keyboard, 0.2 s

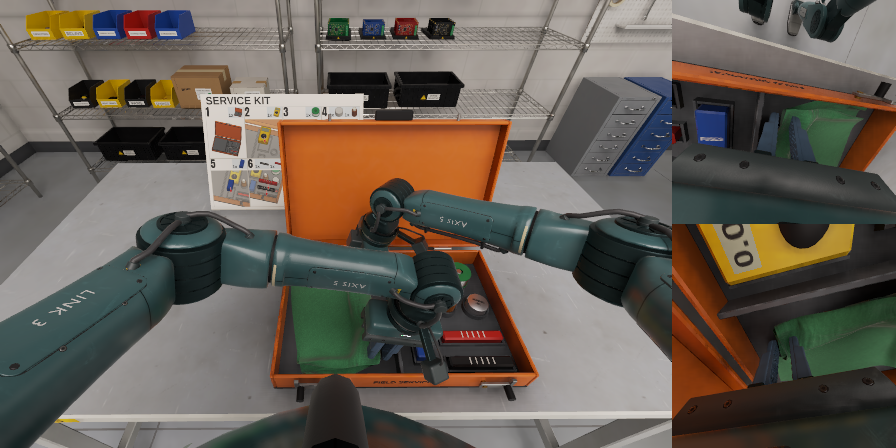R 44 524 404, -25 97 0, 1 0 -100, 16. L 75 522 237, -24 97 0, -97 -24 0, 16. Base. Head 0 43. Camera 557, 0 68 73, 100 0 0

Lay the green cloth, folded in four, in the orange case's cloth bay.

R> z4 L> z4
